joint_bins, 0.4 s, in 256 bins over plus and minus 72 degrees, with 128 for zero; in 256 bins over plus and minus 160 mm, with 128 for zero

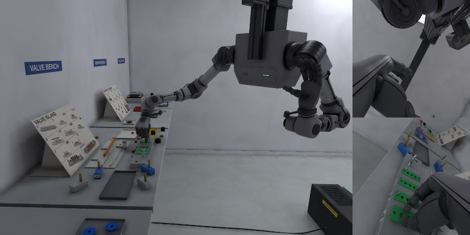R joints -4 50 90 78 -59 -48, 426 -479 60, -1 3 -100, 77 64 1, 2, tips 14 33 125, 21 56 126, 5 45 65, -12 42 57, -28 40 52. L joints -40 11 137 7 69 5, 244 277 483, 76 -17 62, 61 -13 -78, 96, tips 15 12 123, 26 -105 124, 5 -106 125, -16 -106 122, -40 -102 103. Torso joints 578. Base. Camera 1134 746 545, -59 -77 -24, -80 60 1

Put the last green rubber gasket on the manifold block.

128 127 127 127 129 128 0 128 128 128 128 128 128 128 128 128 128 128 128 128 128 128 128 128 128 128 128 128 255 128 128 128 128 128 128 128 128 128 128 128 128 128 128 128 128 128 128 128
